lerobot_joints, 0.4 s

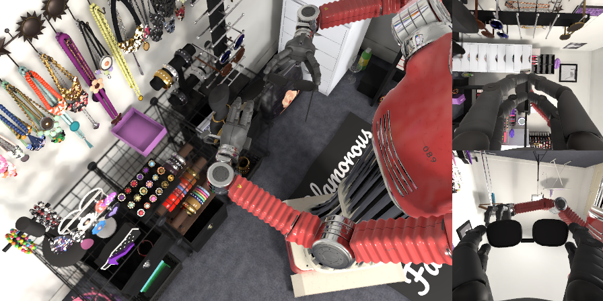R joints -46 45 30 117 -35 65 -8, 286 -310 1148, 41 91 0, -91 41 0, 126, tips 18 -76 145, 18 76 145, -18 76 145, -18 -76 145. L joints 44 -8 -43 58 -68 74 -84, 438 -243 1157, -41 -91 0, 0 0 100, 0, tips 18 6 146, 18 -7 146, -18 -6 145, -18 7 145. Torso joints 622. Camera 511 324 2089, 0 -42 -91, -99 13 -6
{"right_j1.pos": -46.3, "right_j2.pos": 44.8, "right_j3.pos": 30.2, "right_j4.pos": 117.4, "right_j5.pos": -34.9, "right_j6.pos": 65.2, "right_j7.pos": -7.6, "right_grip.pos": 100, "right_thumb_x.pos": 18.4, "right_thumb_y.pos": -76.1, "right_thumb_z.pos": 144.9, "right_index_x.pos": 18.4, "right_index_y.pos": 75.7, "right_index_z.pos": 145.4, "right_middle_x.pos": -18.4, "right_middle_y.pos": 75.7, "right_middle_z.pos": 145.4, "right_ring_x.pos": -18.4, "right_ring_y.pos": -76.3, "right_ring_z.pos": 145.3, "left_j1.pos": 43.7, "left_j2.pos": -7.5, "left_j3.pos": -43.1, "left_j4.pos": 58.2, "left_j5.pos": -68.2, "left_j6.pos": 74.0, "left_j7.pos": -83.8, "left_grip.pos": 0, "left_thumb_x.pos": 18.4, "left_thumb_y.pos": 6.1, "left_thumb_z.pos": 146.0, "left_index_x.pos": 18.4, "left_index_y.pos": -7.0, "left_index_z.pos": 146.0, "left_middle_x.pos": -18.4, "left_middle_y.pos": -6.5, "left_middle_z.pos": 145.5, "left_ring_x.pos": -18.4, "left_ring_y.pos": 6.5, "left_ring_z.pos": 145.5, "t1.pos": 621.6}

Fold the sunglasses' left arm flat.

{"right_j1.pos": -46.3, "right_j2.pos": 44.9, "right_j3.pos": 30.2, "right_j4.pos": 117.4, "right_j5.pos": -35.0, "right_j6.pos": 65.3, "right_j7.pos": -7.6, "right_grip.pos": 96, "right_thumb_x.pos": 18.4, "right_thumb_y.pos": -49.1, "right_thumb_z.pos": 150.9, "right_index_x.pos": 18.4, "right_index_y.pos": 31.6, "right_index_z.pos": 152.0, "right_middle_x.pos": -18.4, "right_middle_y.pos": 31.5, "right_middle_z.pos": 152.0, "right_ring_x.pos": -18.4, "right_ring_y.pos": -32.5, "right_ring_z.pos": 152.0, "left_j1.pos": 43.4, "left_j2.pos": -7.9, "left_j3.pos": -43.5, "left_j4.pos": 58.7, "left_j5.pos": -68.4, "left_j6.pos": 73.3, "left_j7.pos": -83.5, "left_grip.pos": 0, "left_thumb_x.pos": 18.4, "left_thumb_y.pos": 3.4, "left_thumb_z.pos": 144.9, "left_index_x.pos": 18.4, "left_index_y.pos": -3.6, "left_index_z.pos": 144.5, "left_middle_x.pos": -18.4, "left_middle_y.pos": -2.8, "left_middle_z.pos": 144.2, "left_ring_x.pos": -18.4, "left_ring_y.pos": 2.9, "left_ring_z.pos": 144.2, "t1.pos": 621.6}
